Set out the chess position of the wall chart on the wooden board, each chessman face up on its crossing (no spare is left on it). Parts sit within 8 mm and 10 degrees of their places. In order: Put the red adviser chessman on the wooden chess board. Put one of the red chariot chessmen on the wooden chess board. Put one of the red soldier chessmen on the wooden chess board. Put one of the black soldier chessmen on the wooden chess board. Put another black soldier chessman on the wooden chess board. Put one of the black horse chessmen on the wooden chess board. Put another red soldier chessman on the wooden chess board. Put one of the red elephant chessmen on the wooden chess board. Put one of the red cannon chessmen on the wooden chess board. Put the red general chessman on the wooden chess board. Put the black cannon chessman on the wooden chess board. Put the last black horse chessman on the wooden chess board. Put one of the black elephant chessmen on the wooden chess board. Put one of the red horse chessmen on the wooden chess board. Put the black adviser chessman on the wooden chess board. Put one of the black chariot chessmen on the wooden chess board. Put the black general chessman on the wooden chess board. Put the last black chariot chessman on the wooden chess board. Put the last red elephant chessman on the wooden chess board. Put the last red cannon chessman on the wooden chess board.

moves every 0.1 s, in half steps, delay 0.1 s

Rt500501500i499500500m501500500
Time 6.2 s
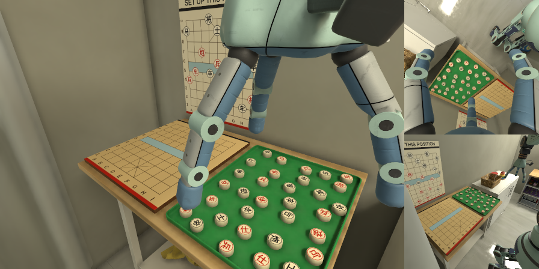C525 R513524293500600499416500554142t500418647i571541647m429541647e429443303

R502502507499502502500t500512500i490494500m510494500
R503508518496506502500
R507516536493512502500t500511499i491495499m509495499
R510522554489518504500t500500501i500500501m500500501
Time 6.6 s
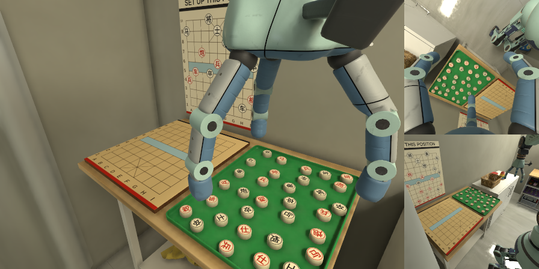C525 R514525296499600497417501556126t500429647i561535647m439535647e430443303

R515530574485524506500t500501501i496498501m504498501
R518538589482528509500t500499500i498499500m502499500
R520540593481530508500t500502499i498499499m502499499
R520542593481532508500t500503499i499500499m501500499
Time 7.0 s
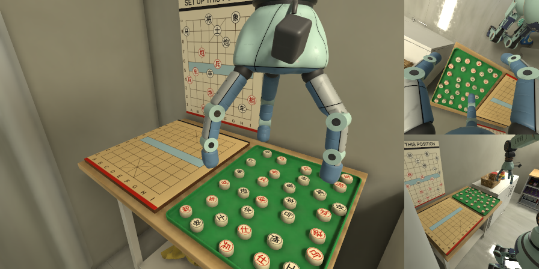C525 R517532312492599486429505570120t500430647i558534648m442534648e438447308

R519544595481532508500t500503500i497498500m503498500
R518546592484530507500t500501500i501500500m499500500
R518546583484528507500t500503501i495497501m505497501
R517544578485526506500t500500499i501501500m499501500
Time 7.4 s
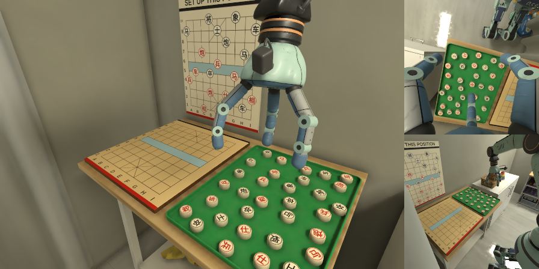C525 R521542332482595475447512584117t500433647i557533647m443533647e452457318

R515544571488524506500
R514544563488522506500t500499499
R511538550491518505500
R507532536493512502500
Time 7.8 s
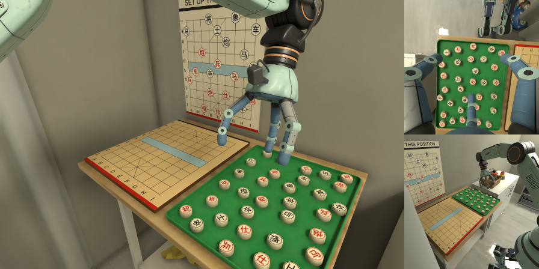C525 R525551347473591469462520590117t500433646i557533647m443533647e464472328

R505524522496508502500
R503516513
R501508506500502500500
hold
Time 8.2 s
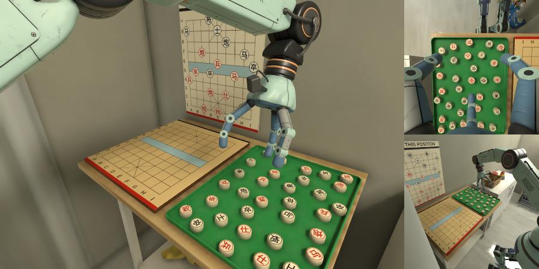C525 R525556352470590467466522591118t500433646i558534647m442534647e469481332

R500500500
hold
Rt500502500
R498502499t500514500i491495499m509495499
R498506496501500498500
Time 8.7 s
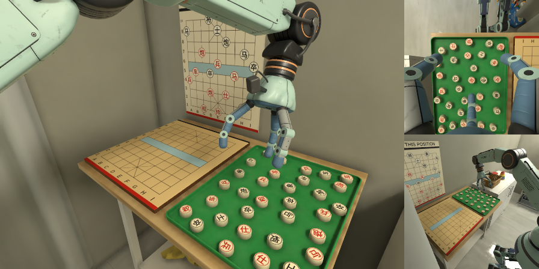C525 R525556352470590468466522592117t500434646i558534647m442534647e469481332

R498510493505500497500i491494500m509494500
R495516491508500493500i489494500m511494500
R493524487509500492500t500502500i489493500m511493500
R491528485512500489500t500503500i490494500m510494500
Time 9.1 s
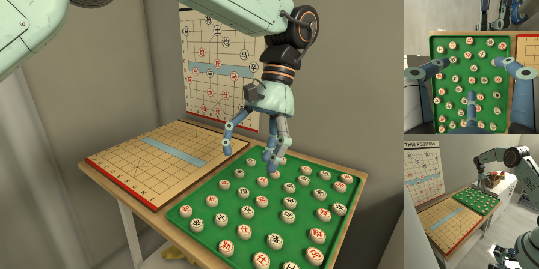C525 R525559350474592471467519592089t500447646i545526647m455526647e467477331

R491530482512500489500t500506500i490494500m510494500
R489532481512500489500t500509500i490494500m510494500
R491534482514500488500t500512500i496498500m504498500
R491534482514500488500t500512500i496497500m504497500
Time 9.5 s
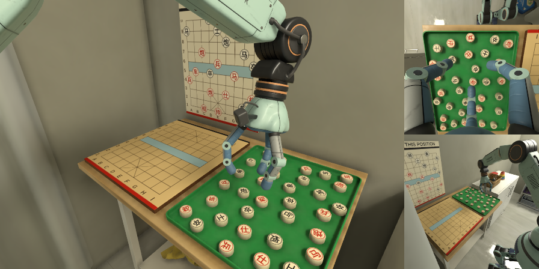C525 R523566347481596480468514594066t500454646i533519647m467519647e463471328

R491534482512500489500t500501500i497498499m503498499
R493534484510500490500t500502499i492495498m508495498
R493534484510500490500t500501500i498499500m502499500
R491534485510500490500t500506499i496498499m504498499
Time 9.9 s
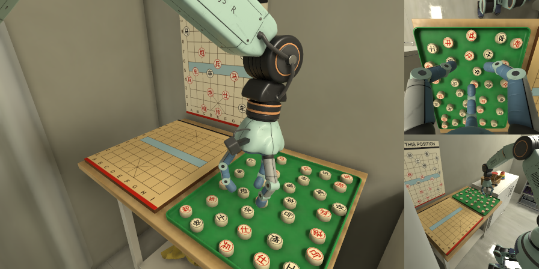C525 R521574343489599489469507595054t500461646i528516645m472516646e460466324

R493534487510500490500t500504501i502502501m498502501
R493532487509500492500t500500501i499500500m501500500
R494532488508500493500t500502500i496498500m504498500
R495532491506500492500t500501500i502501501m498501501
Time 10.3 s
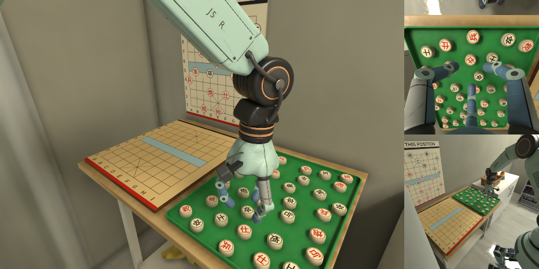C525 R520581340496600496469502595051t500464647i528516646m472516646e458464322

R495530491505500494500
R496526492504500495500
R498518496
R498512499501500498500
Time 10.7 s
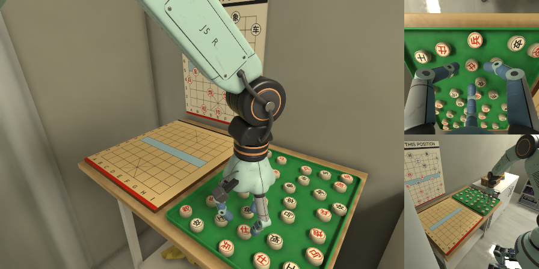C525 R519588339500600499469500595052t500466646i529517647m471517647e459464322

R500506500
hold
hold
R500510500t500504500i495497500m505497500
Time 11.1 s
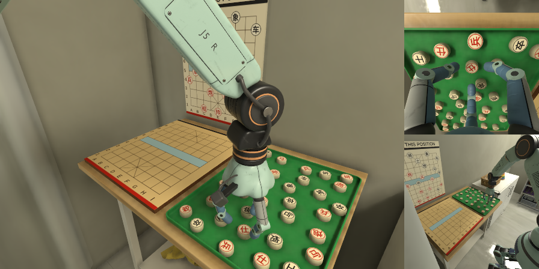C525 R519589339500600500469500595053t500466646i530517647m470517647e460465322

R498522499
R498526499t500504500
R498524499t500504501i495497500m505497500
R500518500t500504500i495497500m505497500
